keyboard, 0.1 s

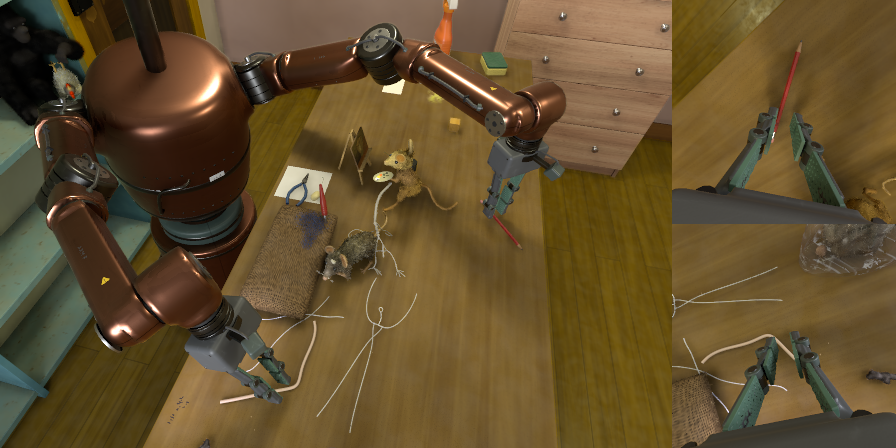R -95 722 278, 40 91 -14, -34 0 -94, 22. L 368 725 686, 0 100 0, -92 0 -38, 22. Camera 764, 1 75 66, 100 -1 0

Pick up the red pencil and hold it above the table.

R> d1 f1 w1 L> f2 w1
